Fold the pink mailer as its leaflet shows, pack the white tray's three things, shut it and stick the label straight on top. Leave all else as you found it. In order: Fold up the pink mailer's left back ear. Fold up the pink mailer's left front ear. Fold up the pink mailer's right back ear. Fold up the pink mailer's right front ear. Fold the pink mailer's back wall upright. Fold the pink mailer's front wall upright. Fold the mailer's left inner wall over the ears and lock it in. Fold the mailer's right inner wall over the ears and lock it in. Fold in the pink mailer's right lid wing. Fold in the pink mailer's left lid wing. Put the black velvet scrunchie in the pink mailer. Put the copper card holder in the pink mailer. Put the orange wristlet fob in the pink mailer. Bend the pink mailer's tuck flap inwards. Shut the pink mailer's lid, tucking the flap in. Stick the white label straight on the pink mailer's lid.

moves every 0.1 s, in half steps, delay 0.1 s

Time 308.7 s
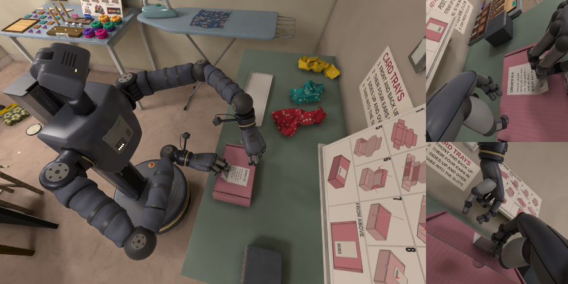C556 R502677338571568481566427482000t516543622i524553625m507554624r489543556l478542551e437664271 L527672348510599503472499596036t515479624i523428625m506427625r490460566l479461560e481637439

L502500501
hold
L502500501
hold
hold
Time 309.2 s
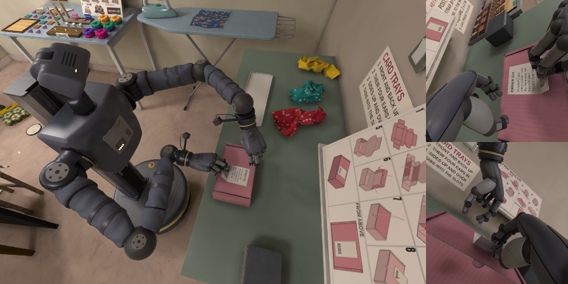C556 R502677338571568481566427482000t516543622i524553625m507554624r489543556l478542551e437664271 L528672349510599503472500596036t515479624i523428625m506427625r490460566l479461560e481637439

hold
L486506475
R501500498 L477512450500498500500
R503500499 L473514439
R503500497 L474514442500498500500
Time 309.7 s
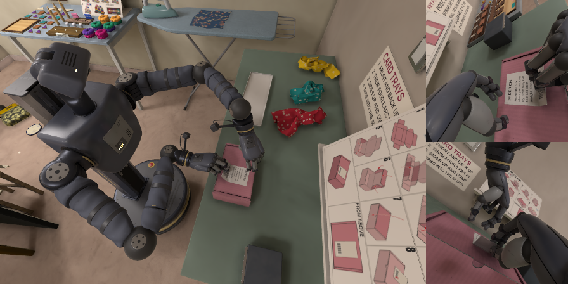C556 R502677338571568481566427482000t516543622i524553625m507554624r489543556l478542551e437664271 L525674342510599503471500596036t515479624i523428625m506427625r490460566l479461560e482638435

L478518454500498500500
L485522468500498500500
L492524484
L498522495
L498514499
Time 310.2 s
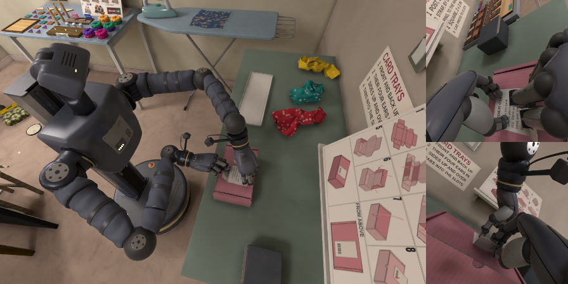C556 R503677337571568481566427482000t516543622i524553625m507554624r489543556l478542551e437664271 L520679332510599503470500595036t515479624i523428625m506427625r490460566l479461560e482639428

Rt501511496i498492497m499494498
R502500501t500504499i499497499m500498499
Rt500499500i500501500m500501500
Rt500498500i500502500m500502500 Li501498501
Rt500496500i500503500m500503500
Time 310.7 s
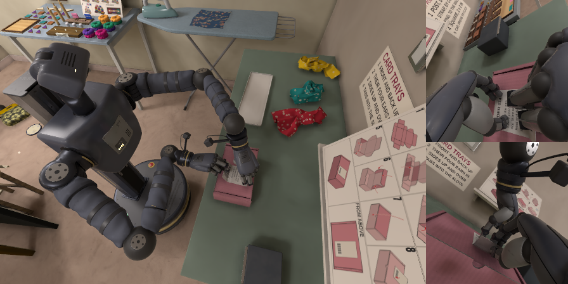C556 R503677338571568481566427482000t515543622i523555625m507555624r489543556l478542551e437664271 L520679332510599503470501595035t515479624i523429625m506427625r490460566l479461560e482640428

Rt500495500i500504500m500504500
Rt500485501i500511500m500511500r500500503l501498503 Li501497501
Rt500483502i500511501r500499504l500499503
Rt501483502m500507501r500498507l501498506
Rt501487501i500503500m500503501r500499504l501499503
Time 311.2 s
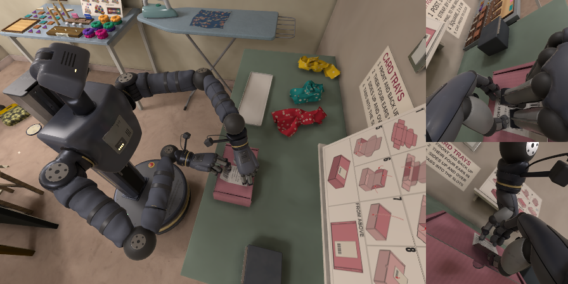C556 R503676338571568481566427482024t515527624i523566625m507566624r490542559l478541553e437664271 L520679332510599502470501595035t515478624i523429625m506427625r490460566l479461560e482640428

R498502499r500501503 Li502497500
R484500502499498502500t501492501r500500502l500500502
R469500507499496502500 Li501496501
R463498511t500494501r500500502e501498498
R463498511501496503500t500495501r500500502l501500502 Li500493502
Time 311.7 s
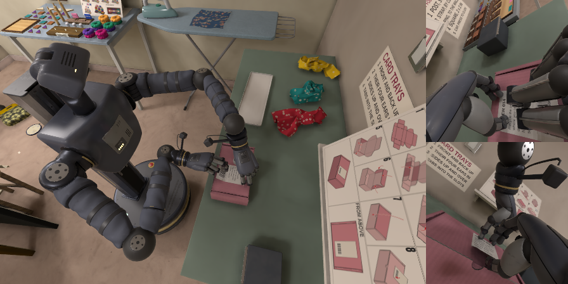C556 R499676338571568482566427484031t515523624i523568625m507568625r490541564l478539558e436665271 L520679332510599502470500596034t515478624i525431625m506427625r490460566l479461560e482640428

R462498513
R461496512501496503500t500497501r500499501 Li500493501
R461496512t501498500 Li499492501
R463496511501496503500t501499500
R475498507t501501500 Li499495500
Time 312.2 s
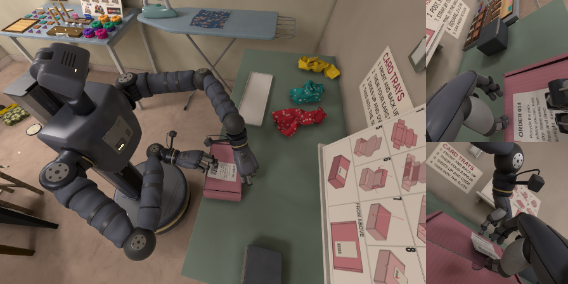C556 R488675341570569485568428485032t515521625i523568625m507568625r490540566l479539560e436665271 L520679332510600503471500596037t516479624i524425626m506427625r490460566l479461560e482640428

R493500501500500500500t500504500e503494499 Li500503499
hold
Rt499503499 Lt499501501i500503500
Li500502500
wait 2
R504500500
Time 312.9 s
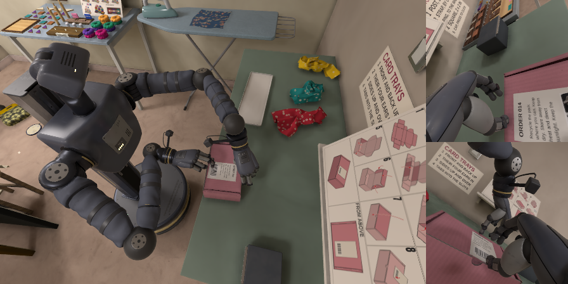C556 R486675342570569485568428486028t515525624i523568625m507568625r490540566l479539560e437665271 L520679332510599504470499595036t515478624i524428625m506427625r490460566l479461560e482640427

hold
R503502499
Lt498501500
hold
R492510494499496502500
R473528487500488504500
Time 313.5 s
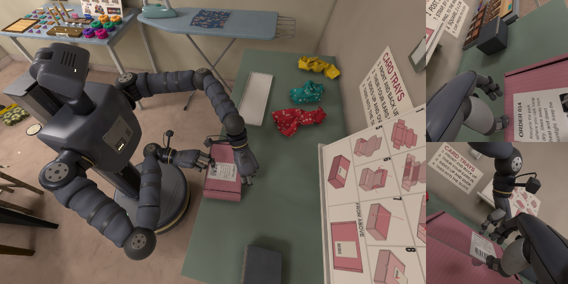C556 R486675342570569486568428486028t515525624i523568625m507568625r490540566l479539560e437665271 L520679332510599504470499595036t515478624i524428625m506427625r490460566l479461560e482640427

R459540479501482507500
R455544477501480507500 Lt499502500
R461542480501482507500e446504443
R471544482500482506500e447498450
R485548483500486506500e453500461 Le500496504
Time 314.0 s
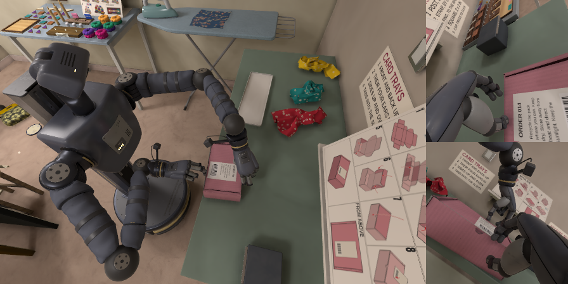C556 R476685337569573498573431497032t515525624i523568625m508575627r490540566l479539560e425667259 L520679332510599504470499595036t515478624i524428625m506427625r490460566l479461560e482640427

R505554487500492506500m498488498 Lt499502501
R517552490499496508500m497480497 L494510504500498500500t500503501
R518546492m497472496 L475510507
Rm498467495 L457512510501498503500t502503501
Rm498464494 L445512508500498504500i502507500
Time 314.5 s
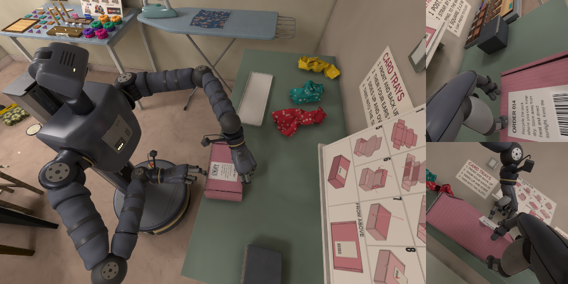C556 R475688336572569503569428503038t515525624i523568625m507588626r490540566l479539560e417668253 L518679334512599504467500595038t512477624i520420626m506427625r490460566l479461560e482639430

R515546491499502517500m498464494 L439512507502498505500t504499500i504505499m500502499r500500499
Rm497465495 L436512508502500505500t507494499i504510499m500505499r500500497l500500498
Rm498466494 L452514513503498503500t503484496i502511499m500508498l500500497
Rm498466494 L461514512t500505500i501507500m500498501r500500501l500500501
L461514512503496503500i501506500l500500502e497492518
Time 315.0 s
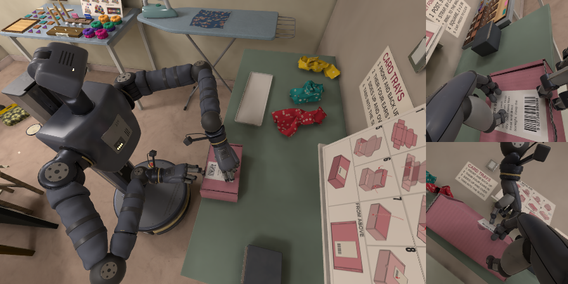C556 R474687336573569503569427503034t515525624i523568625m506579625r490540566l479539560e417668253 L502680337511599503464501593022t516466622i523425625m506433624r490460564l479461558e481638436

L461512512503496503500i501504500e497488514
L459512511503496503500t500505501
L459512511503496503500
L471512508503496503500
L490510503i501501501
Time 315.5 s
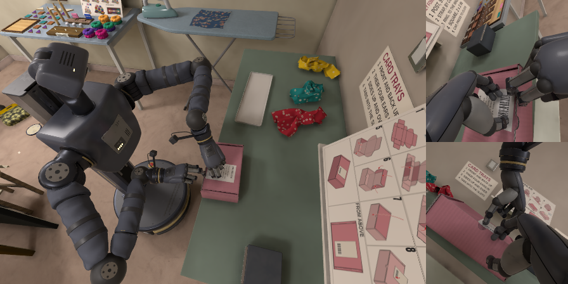C556 R475687336573569503569427503034t515525624i523568625m505580626r490540566l479539560e417667253 L490680340510599503460501592036t515479624i523429625m506428625r490460566l479461560e481636440

L502510501i501500501
Rm500465491
hold
Li501500500
hold
Rm501465490 Li501499500
Li500499500
Rm501464490
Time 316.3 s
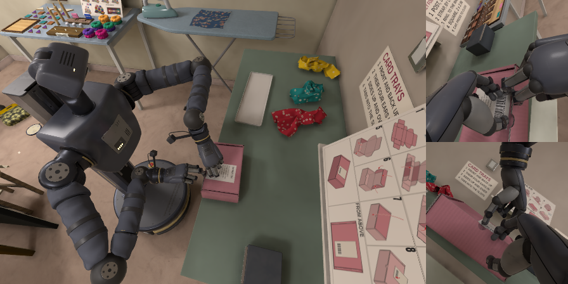C556 R475687336573569502569427503034t515525624i523568625m506580626r490540566l479539560e417667253 L488680340510599503459501591036t515479624i524429626m506428625r490460566l479461560e481635441

hold
hold
Rm495465490 Li500498500
Li501497500
hold
L507510499
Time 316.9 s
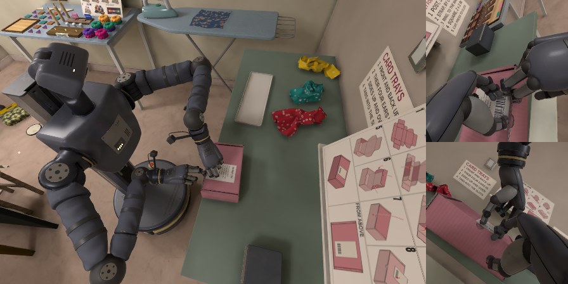C556 R475687335573569502569427502034t515525624i523568625m510579626r490540566l479539560e417667252 L488680340509599504459500591036t515479624i524429625m506428625r490460566l479461560e481635441

Li500497501
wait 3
Li501496501
hold
hold
Rm495465489
hold
Li501496501
Li501496501
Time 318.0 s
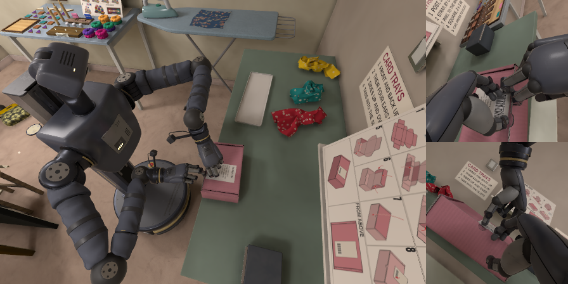C556 R475687337572569503569427503034t515525624i523568625m503579626r490540566l479539560e418667253 L488680341509599504459501591037t515479624i524427625m506428625r490460566l479461560e480635441

hold
Rm503465490
Li500497500
hold
hold
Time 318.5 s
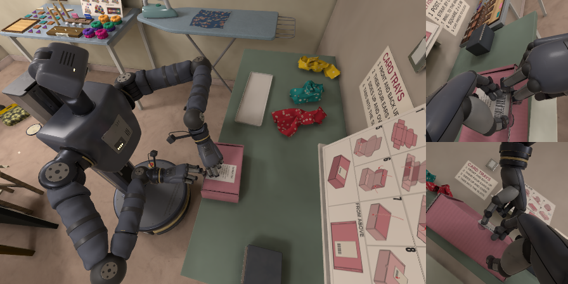C556 R475687336572569502569427503034t515525624i523568625m506579626r490540566l479539560e417667253 L488680340509599504459501591036t515479624i524428625m506428625r490460566l479461560e481635441

hold
hold
Li501496501
hold
hold
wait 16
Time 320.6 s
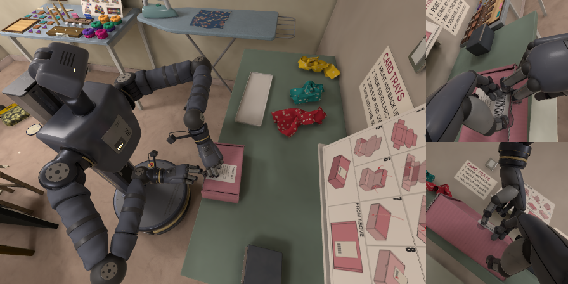C556 R475687335572569502569427502034t515525624i523568625m507579626r490540566l479539560e417667252 L489680340510599504459501591037t515479624i524427625m506428625r490460566l479461560e481635441

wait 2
Li500497501
hold
R508544497500502522500
R510524497500504530500
R510506496502504538500 L507510499i501498500
R507492494501504539500e521452502 L507506499
